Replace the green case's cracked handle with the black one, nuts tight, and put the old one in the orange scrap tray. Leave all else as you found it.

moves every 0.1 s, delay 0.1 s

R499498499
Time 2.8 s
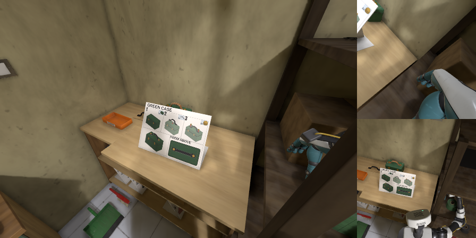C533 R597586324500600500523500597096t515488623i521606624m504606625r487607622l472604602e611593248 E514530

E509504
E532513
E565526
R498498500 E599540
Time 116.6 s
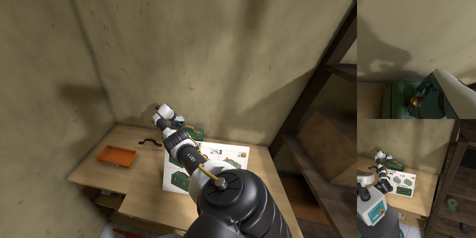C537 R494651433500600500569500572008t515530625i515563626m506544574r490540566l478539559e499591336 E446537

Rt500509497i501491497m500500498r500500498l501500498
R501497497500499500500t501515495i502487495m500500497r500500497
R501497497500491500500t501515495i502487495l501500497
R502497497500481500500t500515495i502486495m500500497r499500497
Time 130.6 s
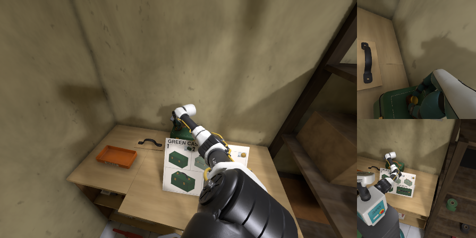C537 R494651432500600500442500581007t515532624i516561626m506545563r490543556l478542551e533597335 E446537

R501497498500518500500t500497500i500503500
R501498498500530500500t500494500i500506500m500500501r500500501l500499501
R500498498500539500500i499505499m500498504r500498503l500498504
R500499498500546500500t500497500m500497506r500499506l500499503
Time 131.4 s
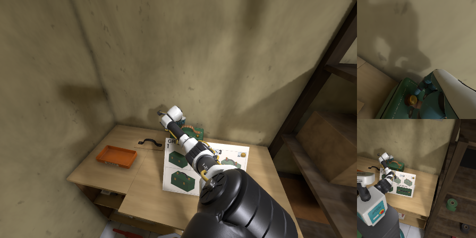C537 R495651432499600500530500595015t515526624i515569625m506543569r490540562l479540557e520603332 E446537

R500498498500534499500m500500502r500500502
R500498498500528499500m500500502r500500502l500500501
R500497497500518499500m500500502r500500502l500500501
Rm500500502
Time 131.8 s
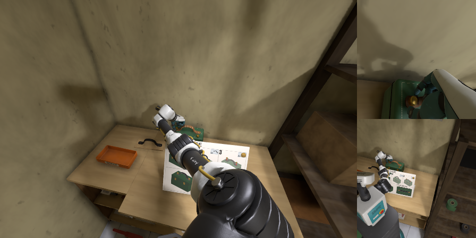C537 R495651432500600500567500574015t515526624i515568625m506543571r490540565l479539559e503595335 E446537

Rm500500502
Rm500500502
Rt500501500m500501502
Rt500510500i500489500
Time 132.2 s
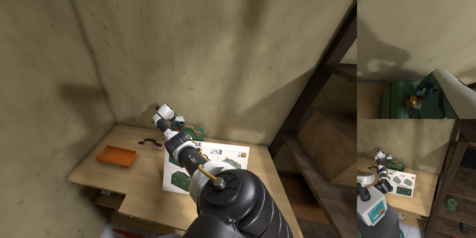C537 R495651432500600500569500572015t515526624i515568625m506543573r490540566l479539559e500593336 E446537

R500498498t500504499i500497499m500501500
Rt500504500i500496500m500500501
R501498497500499500500i500498500
Rt501507499i501492499m500500499r500500499l500500499
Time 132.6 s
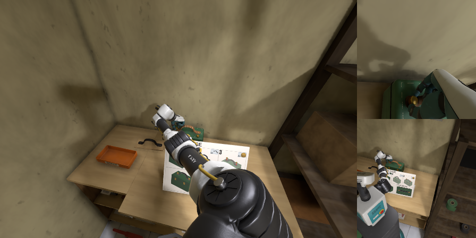C537 R494651432500600500569500572008t515530624i515563625m506543574r490540566l479539559e500592336 E446537

Rt501512497i502487497m500500497r500500497l501500497
R501497498500492501500t501514495i502486495
R500497498500481500500m500500497r500500497
R501497498500472500500t501514496i502486495m500500497r500500497l501500497
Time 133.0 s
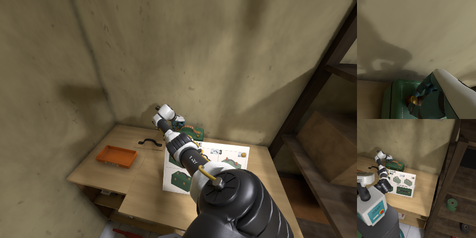C537 R495651432500600500564500577005t515532624i515560625m506543572r490540563l479539557e502594335 E446537

R501497498500465500500m500500497
R500497498500458501500m500500497r500500497
R500497498500452501500m500500497r500501497l500500498
R500497497500449501500
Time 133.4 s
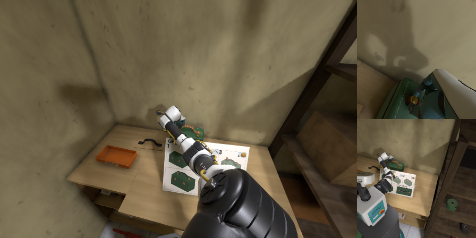C537 R494651432500600500520500598005t515533624i515561625m507544568r490540560l479539554e517603332 E446537

R500497497501450500500m500500497r500501498l500501498
R500497498501454501500
R500497498500459501500m500500497r500501498
R500497498500472501500
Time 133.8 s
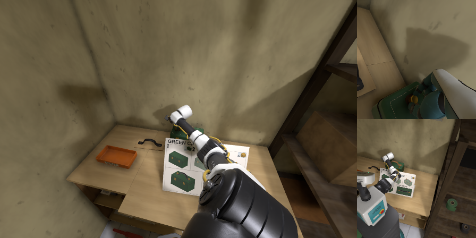C537 R494651432500600500458500591005t515533624i515561625m507544565r490541558l479540552e532600333 E446537

Rm500501498l500501499
R500497498500497501500i502485495r499501499
hold
hold
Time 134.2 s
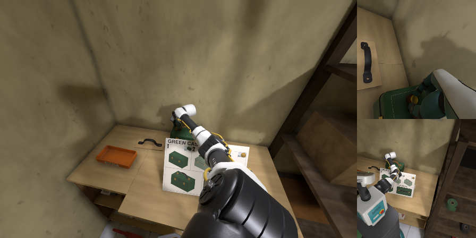C537 R494651432500600501442499581005t515533624i515561625m507545563r490542556l479541551e533597335 E446537

Rt500508498i501491498
R500497498500503500500t500501500i500498500
R500497498500514500500t500498500i500502500
R500498497500527499500t500497500i500504500
R500498497500538500500t500496499i500505499
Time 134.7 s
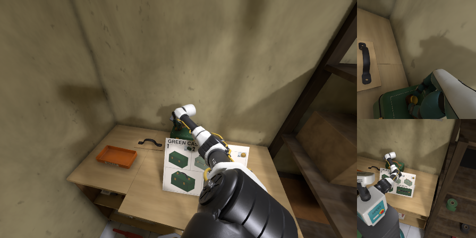C537 R494651432499600500447499585007t515531625i515562626m507545563r490542556l478541551e533598335 E446537

R500499498500545500500
R500498499500549500500
R500499499500551499500t500498500m500499504r500499504l500500502
R499498498500549499500m500498507l500499503
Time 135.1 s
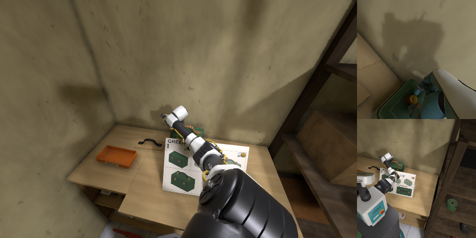C537 R494651432499600500501500600013t515528624i515567625m507545563r490542556l478541551e526603332 E446537

R499498498500541499500t500499501m500498508r501497505l501497504
R500498498500535499500m500499504r500499505l501499505
R501498498500530499500m500500502r500500504
R500498497500520500500m499500502r500501503l500500503
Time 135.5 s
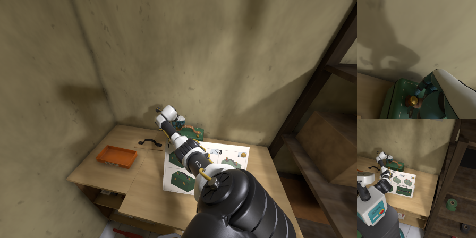C537 R495651432499600500555500583014t515526624i515568625m507542571r490539562l479539556e508599334 E446537

Rr500500502
Rm500500502r500500502l500500502
Rm500501502
hold
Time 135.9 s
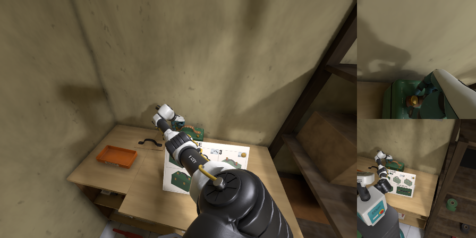C537 R495651432499600500569500572014t515526625i515568625m506542572r490540565l479539559e501593336 E446537

Rt500506500i500490501
R501497497m500501501
Rt500506500i500495500
Ri500497499
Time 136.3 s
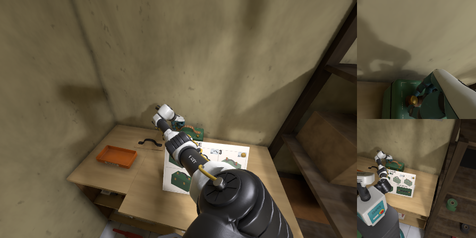C537 R494651432500600500569500573008t515530625i515562627m506543574r490540566l479539560e501593335 E446537

R501497497500499500500t501506498i502491497m500500499l500500499
Rt501511497i502485496m500500497r500500497l500500497
R501497498500493500500t501515495i503481494l501500497
R500497498500482500500i503483494m500500497r500500497
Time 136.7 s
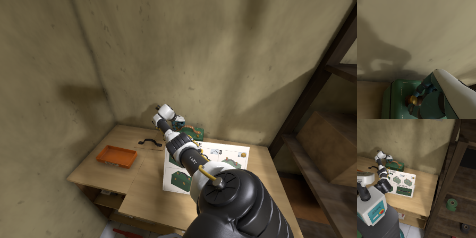C537 R495651432500600500568500573007t516531625i516561626m506544573r490540565l478539559e502594335 E446537

R500497497500472500500m500500497r500500497l501501498
R501497497500464500500m500500497l500500498
R500497497500457500500m500500497r500500497l500500498
R500497497500452500500i502483494m500500497r500500497l500500498
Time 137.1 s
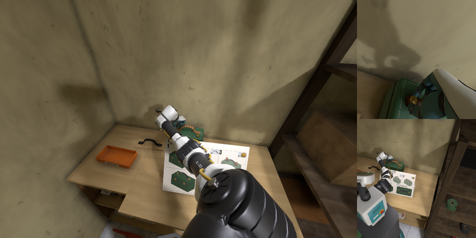C537 R495651432500600500541500591005t516532624i516560626m506544569r490540561l479540556e513602332 E446537

R500497497500449501500
R500497497500450501500m500500497r500501497l500501498
R501497498500455501500
R501497498500460501500
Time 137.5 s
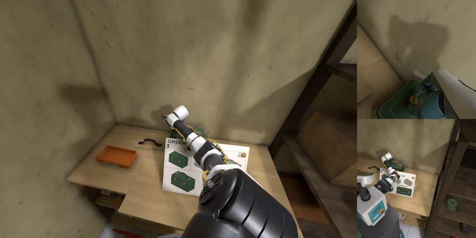C537 R494651432500600500478500597005t515532624i515561626m507544566r490540559l479540553e530602332 E446537

R500497498501472501500m500501497r499501499l500501498
hold
hold
Rr500501499
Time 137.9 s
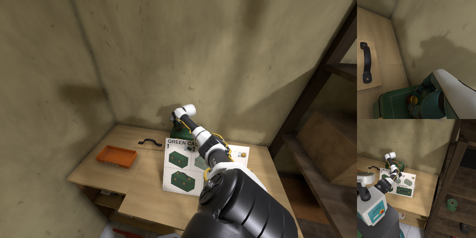C537 R494651432500600501442499582006t515532624i515560626m507545563r490542557l478541551e533597335 E446537

R501497498
Rt501508498i502489497
Rt500501500i500498500r500500501
R501497498499505500500t500498500i500502500
R501498498499518500500t500496500i499504500
R501498498500531500500t500493500i499508499m500500502r500499501l500499501
